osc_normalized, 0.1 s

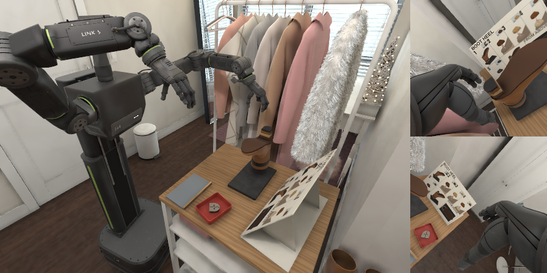R 492 -133 526, 0 0 -100, 100 0 0, 81, tips 13 -10 103, 18 89 104, 3 90 105, -11 90 102, -24 88 86. L 632 304 348, 0 0 -100, -98 19 0, 60, tips 12 -3 105, 20 -76 106, 5 -75 106, -8 -33 55, -18 -33 50. Base. Camera 812 -615 761, -37 76 -53, 90 43 -1

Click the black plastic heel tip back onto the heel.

[0.000, 0.000, 0.000, 0.000, 0.000, 0.000, -1.00, 0.000, 0.000, 0.000, 0.000, 0.000, 0.000, 0.000, 0.000, 0.000, 0.000, 0.000, 0.000, 0.000, 0.000, 0.000, -0.006, -0.004, 0.000, 0.000, 0.000, 0.000, -0.50, 0.000, 0.000, 0.000, 0.000, 0.000, 0.000, 0.000, 0.000, 0.000, 0.000, 0.000, 0.000, 0.000, 0.000, 0.000, 0.000, 0.000, 0.000]
